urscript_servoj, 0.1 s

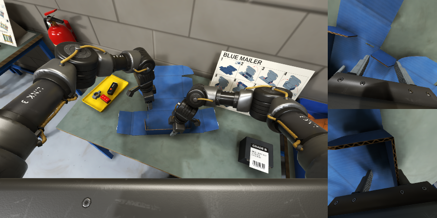R joints 58 17 -93 86 -59 -23 58, 448 -44 16, 2 26 -97, -100 -2 -2, 56. L joints 78 1 -114 56 -63 3 76, 585 85 71, 2 0 -100, 95 30 1, 71. Torso joints 863. Base. Head 0 58. Camera 116 0 744, 53 0 -85, 0 -100 0
servoj([1.0141, 0.2880, -1.6247, 1.5010, -1.0341, -0.4063, 1.0163]) # right
rq_move(125) # right
servoj([1.3654, 0.0238, -1.9927, 0.9805, -1.0932, 0.0467, 1.3210]) # left
rq_move(90) # left
set_torso([0.863])
set_base([0.000, 0.000, 0.0000])
set_head([0.0009, 1.0132])

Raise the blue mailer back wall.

servoj([1.0082, 0.2760, -1.6275, 1.4556, -1.0306, -0.3763, 0.9960]) # right
rq_move(124) # right
servoj([1.3840, 0.0729, -1.9533, 1.1280, -1.1321, -0.0025, 1.3966]) # left
rq_move(92) # left
set_base([0.000, 0.000, 0.0002])
